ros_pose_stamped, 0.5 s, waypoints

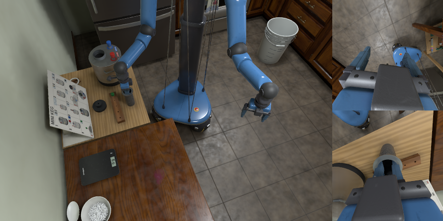R 471 -285 134, 0 0 -100, 91 42 0, 26. L 526 472 265, 0 0 -100, 0 -100 0, 94. Base. Camera 1193 225 1250, -50 -17 -85, -29 96 -3
right_pose: {position: {x: 0.4712, y: -0.2851, z: 0.1336}, orientation: {x: 0.538, y: 0.843, z: -0.001, w: 0.001}}
right_gripper: {position: 0.0255}
left_pose: {position: {x: 0.5261, y: 0.4719, z: 0.2647}, orientation: {x: -1.000, y: 0.000, z: 0.000, w: 0.000}}
left_gripper: {position: 0.0940}
base: {forward: 0.0000, left: 0.0000, turn_left: 0.000}

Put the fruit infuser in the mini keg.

right_pose: {position: {x: 0.4712, y: -0.2851, z: 0.1716}, orientation: {x: 0.539, y: 0.843, z: -0.001, w: 0.001}}
right_gripper: {position: 0.0286}
left_pose: {position: {x: 0.5261, y: 0.4722, z: 0.2646}, orientation: {x: -1.000, y: 0.000, z: 0.000, w: 0.000}}
base: {forward: 0.0002, left: 0.0002, turn_left: 0.000}
